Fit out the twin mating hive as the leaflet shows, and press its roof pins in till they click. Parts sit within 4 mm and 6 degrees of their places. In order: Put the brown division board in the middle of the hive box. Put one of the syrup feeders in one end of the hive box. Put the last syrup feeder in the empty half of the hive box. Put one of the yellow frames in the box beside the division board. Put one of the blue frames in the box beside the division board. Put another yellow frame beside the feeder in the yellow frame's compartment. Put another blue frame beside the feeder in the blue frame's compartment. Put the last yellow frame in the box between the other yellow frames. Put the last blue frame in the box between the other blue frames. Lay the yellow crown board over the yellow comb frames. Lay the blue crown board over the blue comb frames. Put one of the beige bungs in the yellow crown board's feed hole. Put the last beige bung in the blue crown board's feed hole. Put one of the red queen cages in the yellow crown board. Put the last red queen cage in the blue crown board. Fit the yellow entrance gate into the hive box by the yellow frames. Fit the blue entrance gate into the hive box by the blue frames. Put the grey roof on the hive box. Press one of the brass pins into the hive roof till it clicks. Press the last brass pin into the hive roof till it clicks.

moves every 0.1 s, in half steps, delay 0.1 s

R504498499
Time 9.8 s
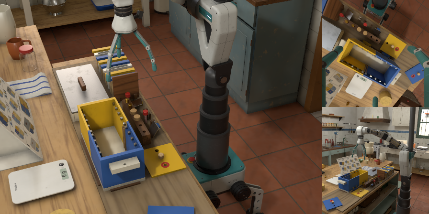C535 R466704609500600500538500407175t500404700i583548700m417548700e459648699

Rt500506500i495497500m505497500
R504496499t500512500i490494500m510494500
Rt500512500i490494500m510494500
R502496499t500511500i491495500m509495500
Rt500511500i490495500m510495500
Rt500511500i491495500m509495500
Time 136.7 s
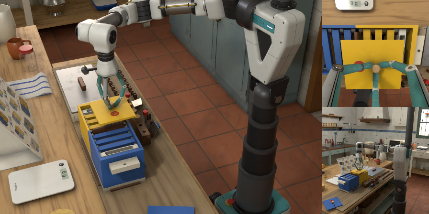C535 R443750616501600499516500599016t500487699i513508699m488508699e477688698

R472506516
hold
R500498500500500503500i472486487m525487488
hold
hold
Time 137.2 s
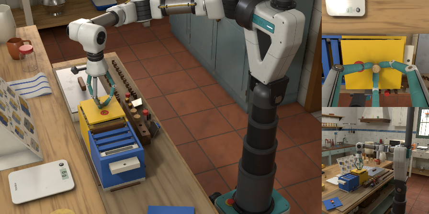C535 R437751620500600500515500599016t500487699i513509699m488508699e477688699

R506504498498504504500
R508510497496506505500
R509520496496506505500
R508524497496504505500
R506526498
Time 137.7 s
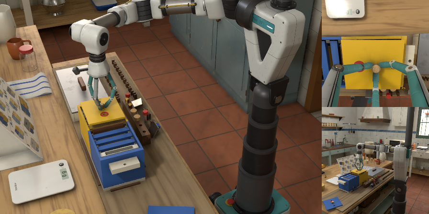C535 R438754619497600498518502598016t500487699i513509699m488508699e478689701

R503522500500502503500
R503514500t500518493i473486488m525488490
hold
hold
R504492502
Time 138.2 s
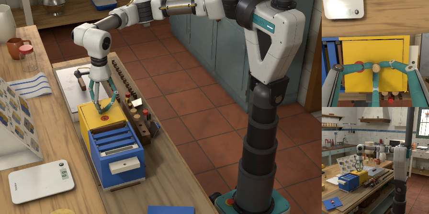C535 R438757619496600497519503598016t500486699i513508699m489507697e478690701

R504480502
R504466502
R506460501
R503468498500500500500
hold
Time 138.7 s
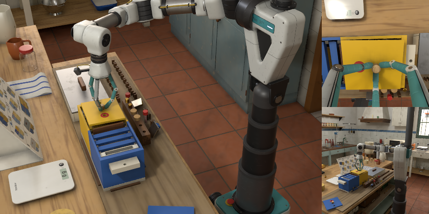C535 R438752619496600498519503598016t500487698i513509699m488508699e478688701

hold
Rm526487489
hold
R504498499
R504506499
R504518502499500498500
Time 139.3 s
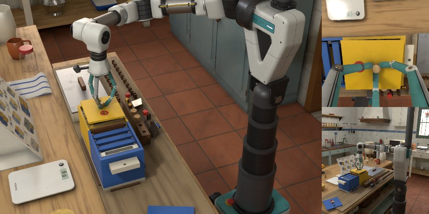C535 R438751619496600498519503598016t500487698i513509699m488508699e478688701

R504524502
R504526502
R503522498
R503520498
R503518498t500517494i472486488m525489490
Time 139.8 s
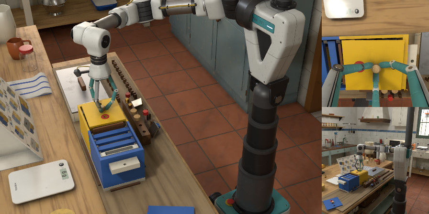C535 R438756619497600497519503598016t500487698i513509699m488508698e478690701

R502518499
hold
Rt500519493i475484489m524485490
hold
R502516499
R502504499
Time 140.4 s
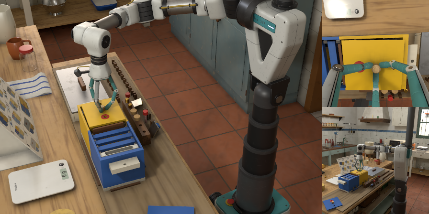C535 R438756619497600497519503598016t500487698i513509699m488508698e478690701

R502492499
R502478499
R504468499
R506468501
hold
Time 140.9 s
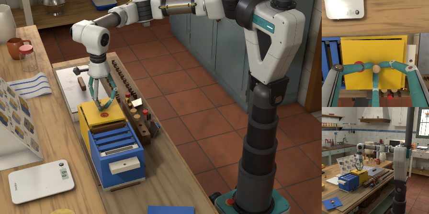C535 R438752619497600497519503598016t500487698i513509699m488508699e478689701

R504492499
hold
hold
hold
R500504497503498498500
R498512494505496494500
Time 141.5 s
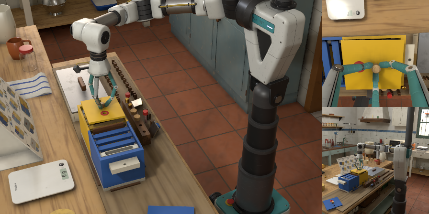C535 R438752619497600497519503598016t500487698i513509699m488508699e478688701

R498522494505496494500
R499526496
R502526499502498499500
R502522499
R502514499
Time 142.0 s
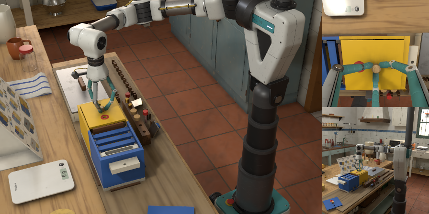C535 R437757619501600500516500599016t500487698i513509699m488508699e477690698

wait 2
Rt500514495i480488492m519489492
Rt500505499i493496498m507496498
Rt500499500i501500500m499500500
Rt500499500i501501500m499501500
Rt500498500i501501500m499501500
Rt500498500i502501500m498501500
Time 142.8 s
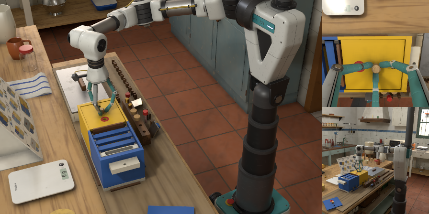C535 R437758619501600500516500599020t500485699i514510699m486509699e477691698

Rt500494500i505503500m495503500
Rt500494500i507503500m494503500
Rt500494501i508503501m493503501
Rt500495501m494503501
Ri505501502
Rt500496501
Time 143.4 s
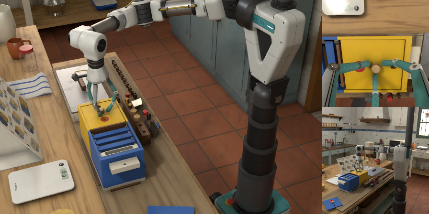C535 R437758619501600500516500599035t500477699i521512699m479512699e477691698

Rt500500501i501500500m500500501
Rt500508498i492495498m510494498
Rt500515495i482490494m519489494
Rt500516494i479488493m521488492
R504496499t500506499i493496498m507496498
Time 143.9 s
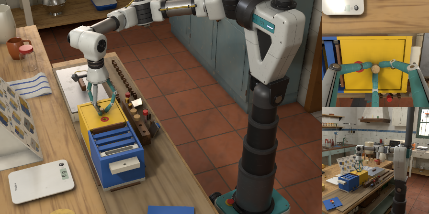C535 R437759619501600500516500599017t500485697i513507697m487507697e478691698

R504482499t500501501i498499500m503500500
R504468499t500499502i500500501m501501501
R503448498t500498501i500501501m500501501
R505436494i500501500m499500500
R516428478500496500500t500502500i499500500m501499500
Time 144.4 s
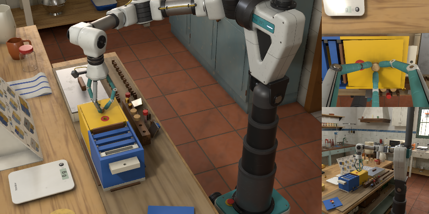C535 R437752619501600500516500599020t500483699i514508698m486509698e477688698

R532432456502494499500t500493501i506503501m494503501
R549446425502488499500
R543468432
R530486457501494502500
hold
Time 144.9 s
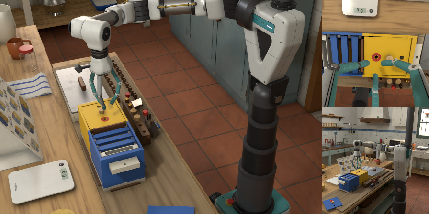C535 R444742607501600501511499599033t500477700i520511699m480511699e475685689

hold
R501498502
hold
R503498498
R513496485500498500500
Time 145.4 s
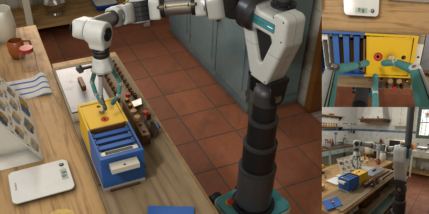C535 R444742608500600501511499599033t500477700i520511699m480512699e475685689

R525492463500494500500
R545496428500488500500
R564502396500484500500
R581510373500480500500
R587512363500478500500
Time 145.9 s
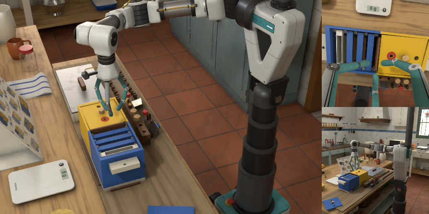C535 R454743592501600501502499600033t500477700i520511699m480512699e473686676

R589514362498478501500
R588514365498478501500
R587518366498480501500
R587518366498480501500
R585522365500480500500
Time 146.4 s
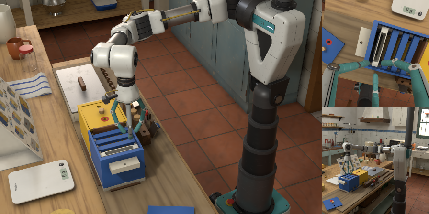C535 R472747563500600501486499599033t500477700i520511699m480512699e476687650

R587526366500478500500
R587532366497478500500
R586540369497478500500
R583552374498480501500
R579564377498482501500
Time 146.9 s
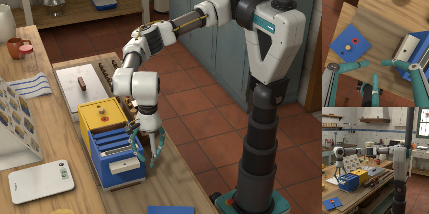C535 R489754534501600501471500596033t500477700i520511699m480512699e488689623

R574582386498482501500
R565598397498484501500
R552610420498486501500
R538614444
R523598467497494502500
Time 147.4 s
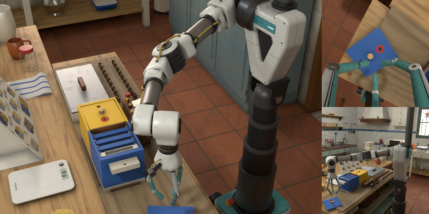C535 R502775514501600501460499592033t500477700i520511699m480512699e507695602

R512572483
R507540492
R503518498
hold
hold
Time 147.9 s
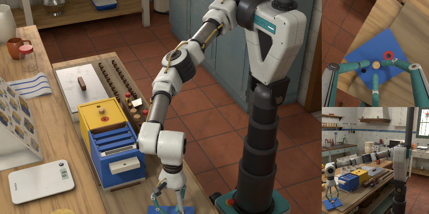C535 R504786511500600500459500591033t500477700i520511699m480512699e512699600

hold
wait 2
R502498503
R501498504
hold
hold
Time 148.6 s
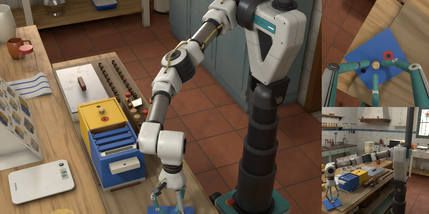C535 R503786512500600500459500591033t500477700i520511699m480512699e511699600

hold
R505510504
R506522505500502500500
R505532506
R502530503
R501520502
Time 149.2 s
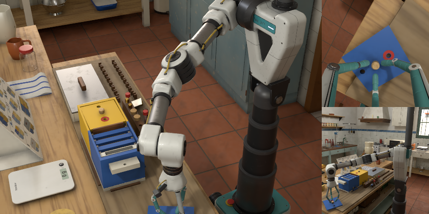C535 R504790513500600500460500592033t500477700i520511699m480512699e512701600

hold
R503502500
hold
hold
Rt500503500i498499500m502499500
Rt500505500i497498500m504498500
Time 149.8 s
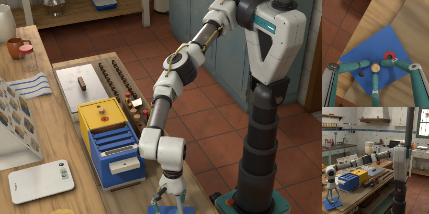C535 R504792512500600500460500592033t500477700i520511699m480512699e513702600

Rt500505500i497498500
Rt500505500i497498500m504498500
Rt500505500i497498500m503498500
Rt500505500i497498500m503498500
Rt500501500i496498500m503498500
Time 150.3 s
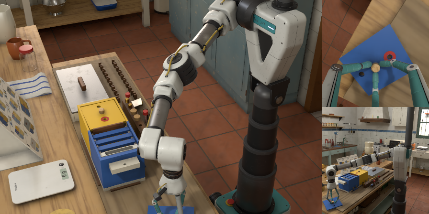C535 R504792512500600500460500592020t500484700i516509699m486508699e513702600

Ri501501500m504498500
Rt500506498i495497498m505497498
Rt500514495i485491494m514492494
Rt500517494i481489492m517490492
Rt500515495m516490493
Ri482488493
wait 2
R501482502
R501464502
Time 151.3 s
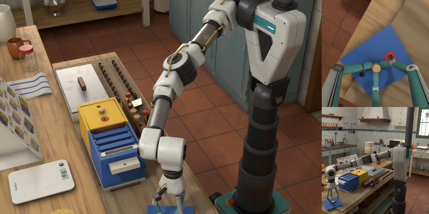C535 R504792512500600500460500592016t500487699i514509699m488508699e513702600

R500436503
R498412507500502500500
R487386520500510500500t500516494i480486491m518488492e453462528
R473370538500520500500t500518494i477485490m521487491
R454368562500532500500t500520492i475484488m523486489
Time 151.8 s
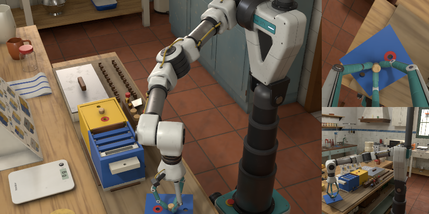C535 R502773515500600500465500593016t500487699i514508699m489507699e504695605

R441376580502540499500
R432396595502546499500
R428414597502550499500t500519493i475483488m523485489
R422432602502552499500
R420444606502556499500
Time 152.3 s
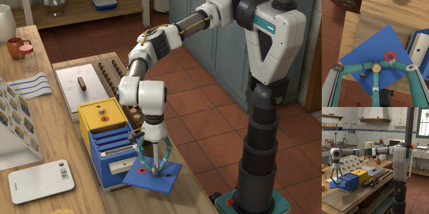C535 R487751534500600499497501600016t500487698i514508699m489508699e487688623

R413458614502560499500e448502607
R409470622502564499500
R406488627502566499500
R405502626503566500500
R411516618503560500500
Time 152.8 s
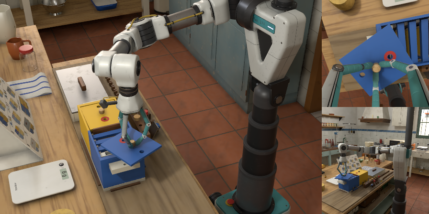C535 R467746560501600499543500590016t500487698i514508699m489508699e477689648

R420524603501554502500
R441524578500542500500
R463518553500528500500
R482508526503514500500
hold
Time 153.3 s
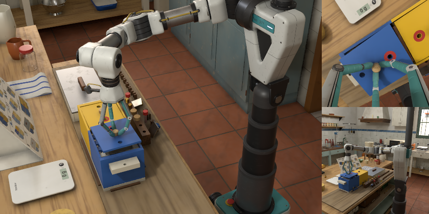C535 R454751576501600499567500574016t500487698i514508699m489508699e475691662

R501498502501502502500
hold
hold
R504506495504502502500
R504514492507502502500
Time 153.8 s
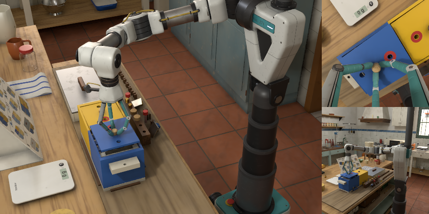C535 R454751577500600500568500573016t500487698i514508699m489508699e475691662

R506522491508502504500
R505524494505502504500
R505526496
R503524498
hold
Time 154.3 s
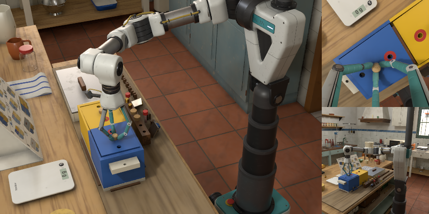C535 R454757576498600504569498572016t500487698i514508699m489508699e475693659

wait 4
Rt501518494i474482488
R503500498
hold
hold
Rt501514496i481487492m517489493
Rt500505499i493496498m506496498
Rt500499500i501500500m499500500
Rt500499500i501500500m499501500
Rt500498500i501501500m498501500
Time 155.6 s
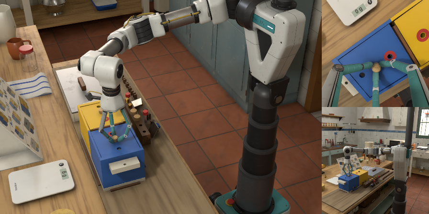C535 R454758575498600504569498572019t500486699i516509699m488508699e476693659

Rt500498500i501501500m498501500
Rt500493500i504502500m495502500
Rt500491500i505503500m494502500
Rt500491500i503502500m495502501
Rt500494500i499500500
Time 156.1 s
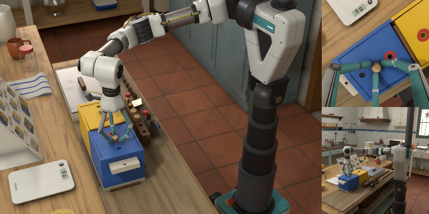C535 R454758575498600504569498572032t500478699i521512700m482510699e476693659

Ri499499500m498501501
Rt500504499i494497498m504498499
Rt500513497i486492495m513492496
Rt500519495i478487492m522487492
Rt500497502i505502502m493504502
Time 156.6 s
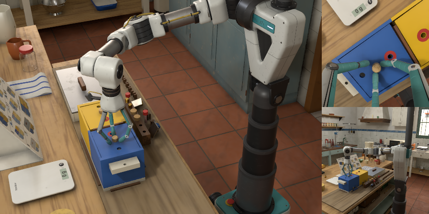C535 R454758575498600504569498572019t500483697i515508697m488506697e476693659

Ri507505503m490507503
Rt500490503i508505502m488508503
Rt500497501i503502501m494504501
hold
Ri498499500
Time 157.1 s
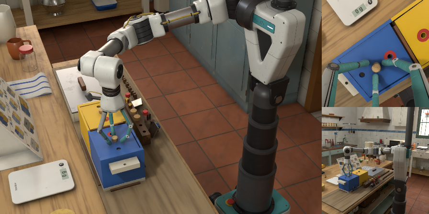C535 R454758575498600504569498572037t500476700i521512700m479513699e476693659

hold
Rt500501500m499500501
hold
Rt500501499
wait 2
Rm499500500
R503498500t500499500i501500499
R503484500
R503468500
R504448505
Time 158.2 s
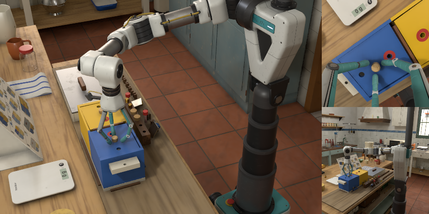C535 R454756576498600504569498572036t500476699i521512699m478512700e475692659

R506438518498496501500m501500500
R512440556498488501500
R519450594498478504500
R523472633496470505500
R529494654496466505500
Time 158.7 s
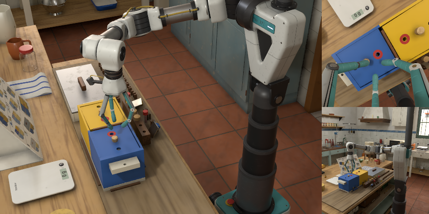C535 R456745589496600502561501579036t500476699i521512699m479512700e474688674

R529512664496464505500
R529524664499462506500
R531538660499462506500
R530550655499464506500
R530566648499466506500
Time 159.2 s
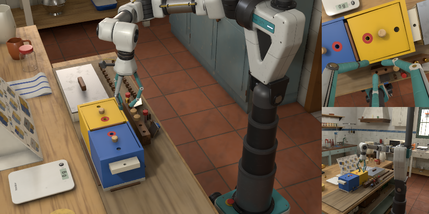C535 R461752623491600497537506593036t500476699i521512699m479512700e482689712

R525580639499468506500
R524592620501472504500
R520596598501478504500
R514580567501484504500
R510558543500490503500
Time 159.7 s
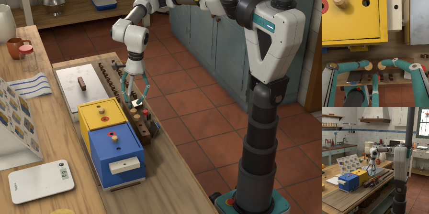C535 R465771648488599495518507598036t500476699i521512699m479512700e498687736

R506530521
hold
hold
hold
hold
R503512500
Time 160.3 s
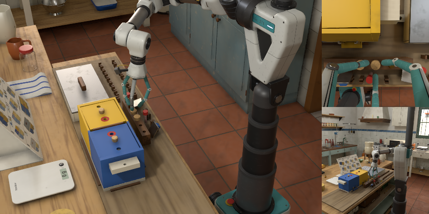C535 R465775651487599495516507598036t500476699i521512699m479512700e500687738

R503526500503500500500
R503536500
R503534498
R502524499
hold
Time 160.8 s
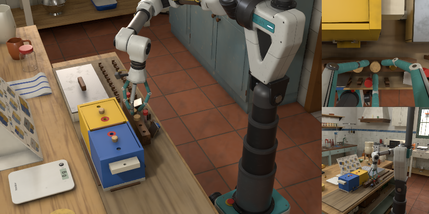C535 R465781651487599496516506599036t500476699i521512699m479512700e499689737

hold
hold
R503496498
hold
hold
R503496498
R503496498
hold
R503496498
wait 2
Rt500504500i496498500m504497500
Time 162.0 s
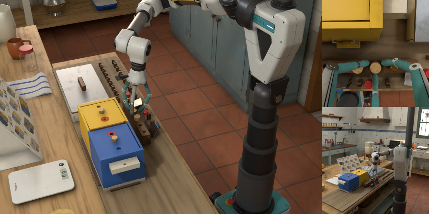C535 R465781651487599496516506599036t500476699i521512699m479512700e499689737

hold
Rt500504500m505497500
Rt500504500i496498500m505498500
Rm505498500
Rt500501500i499500500m502499499
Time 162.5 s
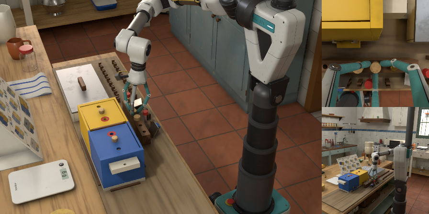C535 R466781651487599496516506599025t500481699i517510700m484509700e499689737

Rt500510497i487493495m515491494
Rt500520493i474485489m527484488
Rt500526489i466481483m535480482
Ri467481484
Rt500523491
